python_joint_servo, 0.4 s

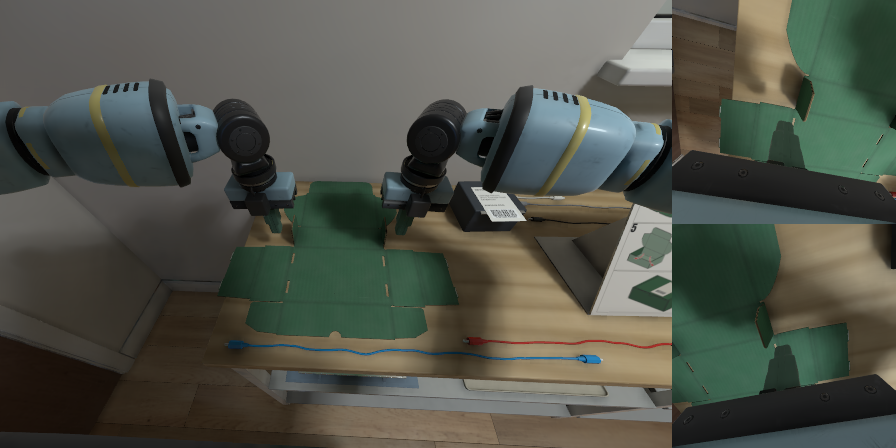R joints 130 29 -99 91 97 -82 63, 554 -119 82, 0 5 -100, -1 -100 -5, 0. L joints 133 32 -104 95 99 -78 60, 549 141 81, 1 -6 -100, -1 -100 6, 0. Torso joints 315. Base. Camera 222 3 454, 67 3 -74, 4 -100 0
right.servo_j([2.263, 0.498, -1.726, 1.595, 1.692, -1.428, 1.097])
right.gripper.move(0.000)
left.servo_j([2.326, 0.562, -1.813, 1.656, 1.729, -1.355, 1.055])
left.gripper.move(0.000)
torso.move(0.315)
base.move(0.000, 0.000, 0.000)

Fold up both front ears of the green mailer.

right.servo_j([2.291, 0.715, -1.782, 2.072, 1.607, -1.421, 1.357])
left.servo_j([2.377, 0.788, -1.894, 2.113, 1.622, -1.344, 1.286])
